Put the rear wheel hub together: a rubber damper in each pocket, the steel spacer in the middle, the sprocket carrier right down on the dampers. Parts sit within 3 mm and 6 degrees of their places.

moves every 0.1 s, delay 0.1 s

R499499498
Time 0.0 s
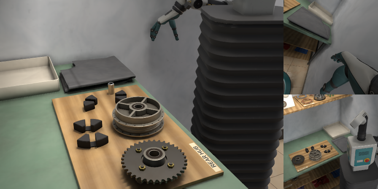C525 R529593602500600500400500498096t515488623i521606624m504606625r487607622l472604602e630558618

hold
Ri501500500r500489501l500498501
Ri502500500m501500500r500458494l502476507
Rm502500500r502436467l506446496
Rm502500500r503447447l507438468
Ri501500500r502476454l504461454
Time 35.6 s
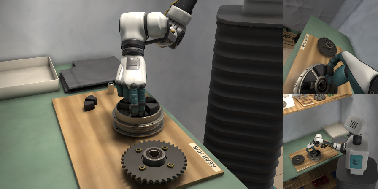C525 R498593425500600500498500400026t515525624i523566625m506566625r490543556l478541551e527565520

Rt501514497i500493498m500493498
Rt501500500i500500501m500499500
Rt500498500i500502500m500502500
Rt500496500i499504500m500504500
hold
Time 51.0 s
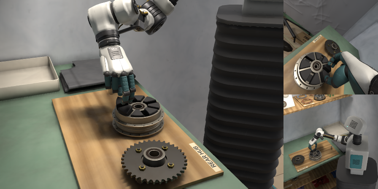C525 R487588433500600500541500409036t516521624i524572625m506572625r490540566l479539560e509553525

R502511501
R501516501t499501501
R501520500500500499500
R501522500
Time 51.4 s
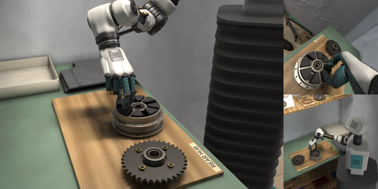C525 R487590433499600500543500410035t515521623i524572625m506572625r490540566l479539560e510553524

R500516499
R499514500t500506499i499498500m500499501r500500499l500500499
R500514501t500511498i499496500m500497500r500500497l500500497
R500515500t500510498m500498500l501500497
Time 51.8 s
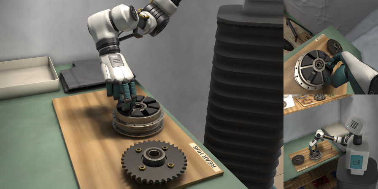C525 R487593433500600499543499410035t515520625i524571625m506570624r490540566l479539560e511554524

Rt500509499i499497500r500500497
Rt500508499r500500497l501501498
Rt500506499i499498500m500501500l500500498
Rt500505499m500502500r500501498l500500498
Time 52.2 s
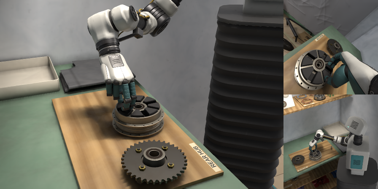C525 R487593433500600499543499410034t515521624i524572625m506568624r491540562l479540556e511554523

Rt500504500r499501499l500500499
R500509501i500499500
R500500501t500502501i500501501m500502501r500500502l500500502
R499488505500498500500t500500501i500502500m500504501r500498503l500498503
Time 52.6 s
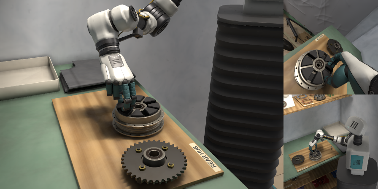C525 R487593433500600500543500410035t515521624i524572625m506570624r490541560l479540555e511554523

R497474513500493500500t500498500i499502500r500498504
R495469524500486500500r500499503l500499502
R494478534500480500500i500501500
R492491540500476500500r500501501l501501501
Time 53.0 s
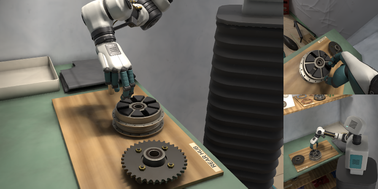C525 R485586439500600500554500416039t515520624i523574625m506574625r490539564l478538558e505549528

R491500542500475500500r500501501l501501501
R490504542500474500500
R490507542500475499500l500500501
R490509541500475499500
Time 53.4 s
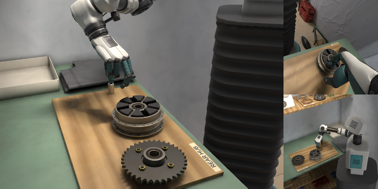C525 R482586456500600500579500439039t515519624i524574625m506574625r490540566l479539559e497538538

R490511541501475500500
R491512541501475500500
R491512541500475500500
R492512539500476500500
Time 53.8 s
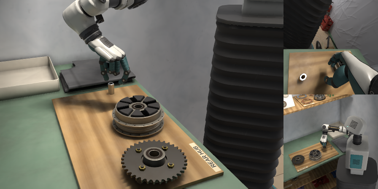C525 R477591472501600500595499468039t515520624i524574625m506574625r490540566l479539559e494533542

R492512536500478500500
R493510530501482500500
R495508523501486501500
R498505515501491501500
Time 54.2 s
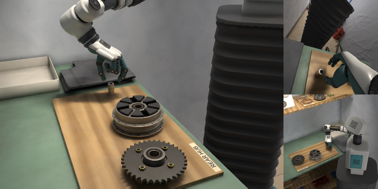C525 R474595485501600500600499495039t515520624i524574625m506574625r490540566l479539559e494531545

R500502508500495500500
R500500503500498500500
hold
hold
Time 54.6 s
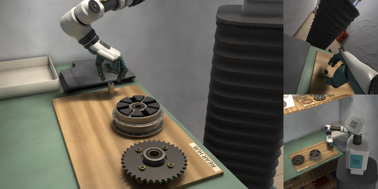C525 R473597488500600500600500502039t515520624i524574625m506574625r490540566l479539559e494532546

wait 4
R502498499
hold
hold
hold
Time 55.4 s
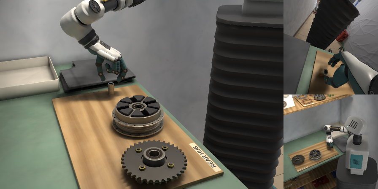C525 R473597488500600500600500502039t515520624i524574625m506574625r490540566l479539559e494532545

R500505501t500505500i500496500m500495500
R500512502
R501515502i500496500m500495500
R502513500t500504500i500496500m500495500
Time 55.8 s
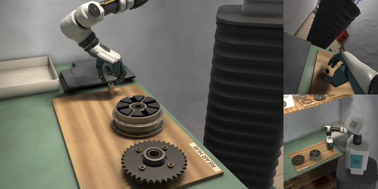C525 R473600488500600500600500502032t515523624i524571625m506570625r490540566l479539559e495534545

R501508500t500504500i500496500m500495500
R501505500i500496500m500495500
Rt500504500i500496500m500495500
Rt500504500i500496500m500495500
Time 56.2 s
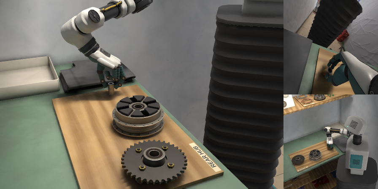C525 R473604488500600500600500502023t515527624i524566625m506564625r490540566l479539559e497537543

Rt499504500i500496500m500495500
Rt499504500i500496500m500495500
Rt500499500i500496500m500500499
Ri500495500m500500499
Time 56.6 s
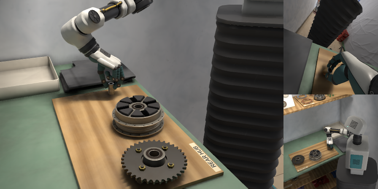C525 R473604488500600500600500502016t515530625i524562625m506560626r490540566l479539559e497537543

Rt500507498i499499499m500496498
R501498500t501516496i499497499m500492498r500501498l500501498
R501496500m500493498r500500497l501500497
R502493499t501516495i499494498m500493497
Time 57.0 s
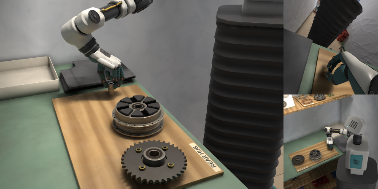C525 R473604488500600500600500502014t515531624i524561625m506559625r490540565l479539558e497537543

R503487498i499492497m499491496r500500497l501501497
R504480494500502501500t501515495r500500497l501500498
R509474483500508501500l500500498
R515472471500513500500t501518494m500490495r500500497l500500498
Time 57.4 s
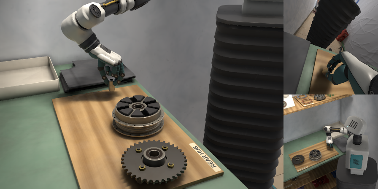C525 R474599487500600500600500500013t516532624i524561625m506559625r490540561l479540555e496535544

R519473462500517499500t501520493i498491497m500489495l500500498
R520475459500518500500t501521493r500501497l500501498
R521478458500518500500l500501498
R522480457500519500500
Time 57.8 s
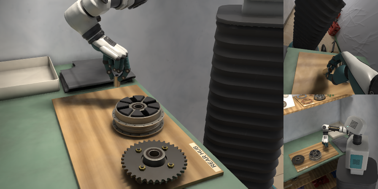C525 R480589472500600501598501478013t515532624i524561625m506559625r491541558l479540553e494533543

R522481457499519500500r499501499l500501499
R522483457499519500500
R522486456499519500500
R522489456500520500500m499488495r500501499l500501499
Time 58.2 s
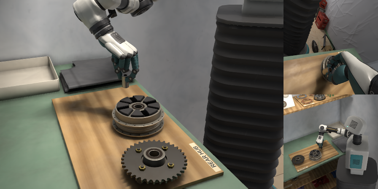C525 R488583456500600500589500455013t516532624i524561625m506559625r490541557l478541551e497538536

R521493458500519500500
R519498463500516500500
R514505473500512500500
R509510483500508500500
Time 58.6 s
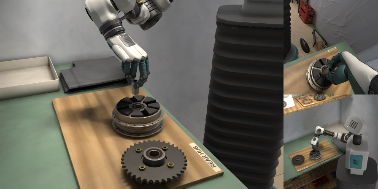C525 R496581440500600501576500435013t516532624i524561625m505558625r490542556l478542551e505548525

R505510492
R503508498
R501505501499500501500
R501503501
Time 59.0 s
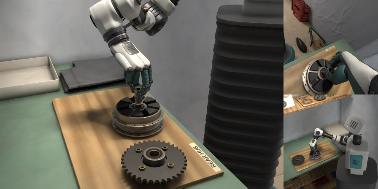C525 R497586437501600501572500431013t516532624i524561625m505558625r490542556l478542551e510553521

R501500500
hold
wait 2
R501500501498500500500
R501502501497500500500t500520493m501489494r500501500
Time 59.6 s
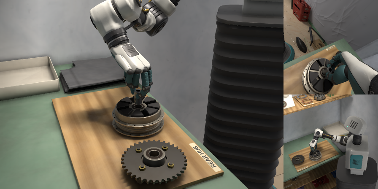C525 R497587436500600500572500431013t516532624i524561625m505558625r490542556l478542551e510553522

R501504501497500500500
R501505500
R501507500
R501507500
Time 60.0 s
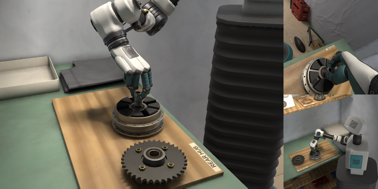C525 R497588436500600497572498431013t515532624i524561625m507559625r490543556l478542551e510553524

R501506501
R501506501
hold
hold
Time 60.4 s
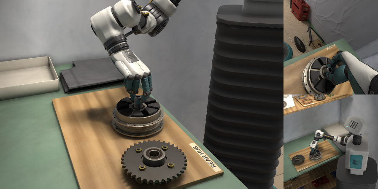C525 R497591436500600497572498431013t515532624i524561625m507559625r490543556l478542551e511554523

hold
Rt500515496i499493498m499490496
R501497501t500505499i500498500m499497499
R501495501t500499500i500501500m500501500
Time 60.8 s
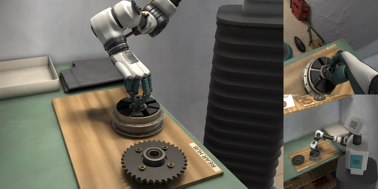C525 R497592436500600497572498431013t515532624i524561625m507559625r490543556l478542551e511554523

R501492501t500497500i500503500m500503500
R502485500t500495500i500505500m501505500
R502477497500501500500t500484499i501518499m500515499r500498503l500498504
R505474483500507500500t500478499i499522500m500523499r500497504l500499503
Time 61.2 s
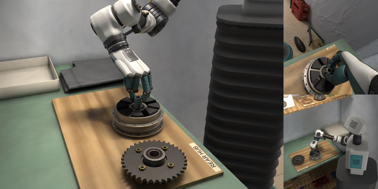C525 R497590436500600497572498431020t515528625i524564625m507562626r490543556l478542551e510554524

R508477467501513500500t500482500m499520500r500499505l501498506
R512487453501518500500i499509500m499512500r500499503l500499503
R512497447501520500500t500497500l500500503
R512506446501521500500r500500502l500500502
